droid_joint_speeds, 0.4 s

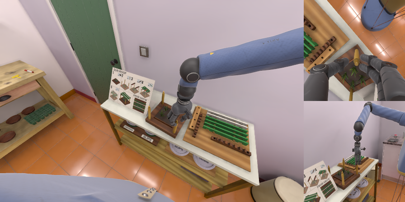R joints 109 11 -111 122 -67 4 67, 562 78 175, 6 0 -100, -68 73 -4, 30, tips 0 -27 176, 15 26 178, -15 26 178. Torso joints 749. Base. Camera 130 35 747, 63 33 -71, 46 -89 0

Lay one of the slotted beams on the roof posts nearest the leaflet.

[0.14, 0.17, -0.03, 0.02, -0.09, 0.24, -0.49, 0.80, 0.000, 0.000, 0.000, 0.000, 0.000, 0.000, 0.000, 0.000, 0.000, -0.001, 0.000, 0.000, 0.000]
